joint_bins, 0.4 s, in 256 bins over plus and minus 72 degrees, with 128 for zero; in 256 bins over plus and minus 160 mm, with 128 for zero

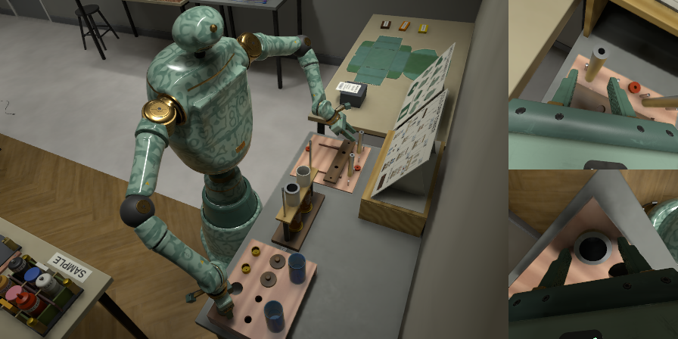R joints 70 63 -114 74 -102 51 -67, 393 -491 75, -1 1 -100, -92 40 1, 72. L joints 44 69 -92 98 7 -51 125, 435 464 107, 66 26 -71, 36 -93 0, 46. Torso joints 399. Base. Camera 866 -772 1234, -46 53 -72, 82 56 -11

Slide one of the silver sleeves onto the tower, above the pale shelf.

127 127 128 127 129 127 127 167 128 128 128 128 128 128 128 108 128 128 128 128
